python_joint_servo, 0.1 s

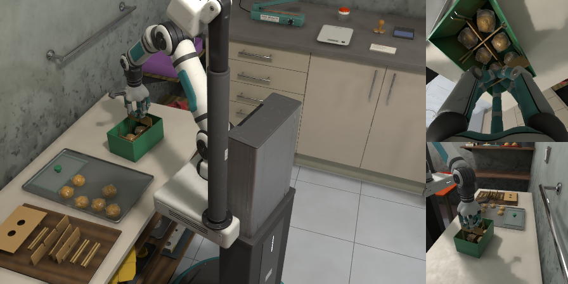R joints 19 34 95 0 51 67, 595 -189 146, -1 0 -100, 6 -100 0, 9, tips 0 -12 145, 13 -5 146, 8 10 146, -8 10 146, -12 -5 146. Torso joints 648. Base. Camera -548 920 1223, 45 -65 -62, -82 -57 0
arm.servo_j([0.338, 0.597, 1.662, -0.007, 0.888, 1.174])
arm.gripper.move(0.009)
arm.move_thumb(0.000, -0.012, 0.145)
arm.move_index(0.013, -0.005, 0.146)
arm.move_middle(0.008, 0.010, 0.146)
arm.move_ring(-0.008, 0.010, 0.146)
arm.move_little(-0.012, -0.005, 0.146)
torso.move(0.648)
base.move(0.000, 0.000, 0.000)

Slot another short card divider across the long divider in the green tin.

arm.servo_j([0.339, 0.611, 1.664, -0.007, 0.871, 1.173])
arm.gripper.move(0.000)
arm.move_thumb(0.000, -0.011, 0.145)
arm.move_index(0.010, -0.003, 0.144)
arm.move_middle(0.006, 0.007, 0.144)
arm.move_ring(-0.005, 0.007, 0.144)
arm.move_little(-0.009, -0.003, 0.144)
